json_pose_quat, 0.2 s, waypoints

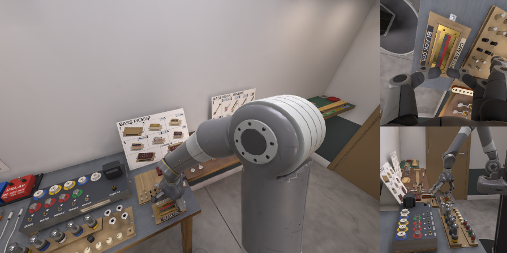R 409 215 39, 8 5 -100, 79 61 9, 11, tips 0 -18 158, 30 112 167, 0 16 160, -30 116 164. Base. Camera 28 153 745, 81 -4 -58, -5 -100 0
{"arm": {"position": [0.409, 0.215, 0.039], "rotation": [0.024, 0.441, 0.896, 0.040], "gripper": 0.011, "thumb": [0.000, -0.018, 0.158], "index": [0.030, 0.112, 0.167], "middle": [0.000, 0.016, 0.160], "ring": [-0.030, 0.116, 0.164]}, "base": [0.000, 0.000, 0.000]}

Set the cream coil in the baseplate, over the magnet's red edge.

{"arm": {"position": [0.440, 0.207, 0.040], "rotation": [0.016, 0.292, 0.955, 0.048], "gripper": 0.012, "index": [0.030, 0.122, 0.159], "middle": [0.000, 0.017, 0.160], "ring": [-0.030, 0.123, 0.158]}}
